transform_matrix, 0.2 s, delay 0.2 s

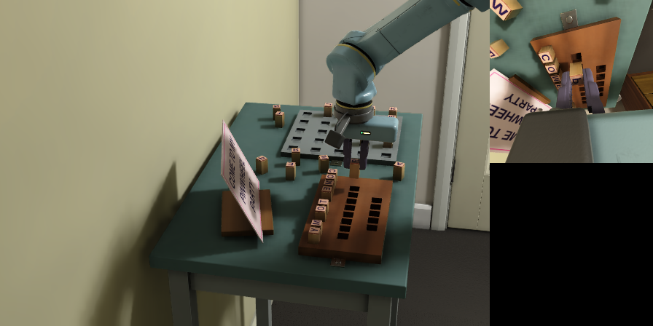R 540 124 894, 2 0 -100, -100 -1 -2, 16. Camera 405 1307 1516, 24 -85 -47, -97 -25 -4
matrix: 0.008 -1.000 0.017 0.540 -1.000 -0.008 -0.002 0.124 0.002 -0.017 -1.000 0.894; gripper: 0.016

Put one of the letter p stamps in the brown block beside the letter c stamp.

matrix: 0.008 -1.000 0.009 0.539 -1.000 -0.008 0.001 0.124 -0.001 -0.009 -1.000 0.876; gripper: 0.006
